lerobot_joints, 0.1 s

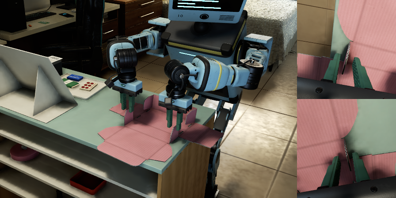R joints 129 9 -76 55 86 -104 49, 644 -82 74, -4 1 -100, -6 -100 0, 26. L joints 131 14 -84 56 89 -101 39, 661 130 72, -1 2 -100, -6 -100 -2, 26. Torso joints 259. Base. Camera 1686 597 726, -78 -44 -44, -50 86 3
{"right_j1.pos": 128.5, "right_j2.pos": 9.3, "right_j3.pos": -76.4, "right_j4.pos": 55.3, "right_j5.pos": 86.0, "right_j6.pos": -104.3, "right_j7.pos": 49.3, "right_grip.pos": 23, "left_j1.pos": 131.4, "left_j2.pos": 14.4, "left_j3.pos": -83.5, "left_j4.pos": 56.0, "left_j5.pos": 89.3, "left_j6.pos": -100.6, "left_j7.pos": 38.5, "left_grip.pos": 24, "t1.pos": 258.8, "forward.pos": 0.0, "left.pos": 0.0, "turn_left.pos": 0.0}

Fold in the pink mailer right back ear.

{"right_j1.pos": 125.9, "right_j2.pos": 7.0, "right_j3.pos": -76.8, "right_j4.pos": 49.7, "right_j5.pos": 86.1, "right_j6.pos": -104.6, "right_j7.pos": 46.2, "right_grip.pos": 23, "left_j1.pos": 128.8, "left_j2.pos": 12.5, "left_j3.pos": -83.8, "left_j4.pos": 51.9, "left_j5.pos": 89.3, "left_j6.pos": -100.9, "left_j7.pos": 36.3, "left_grip.pos": 23, "t1.pos": 258.7, "forward.pos": 0.0, "left.pos": 0.1, "turn_left.pos": 0.0}
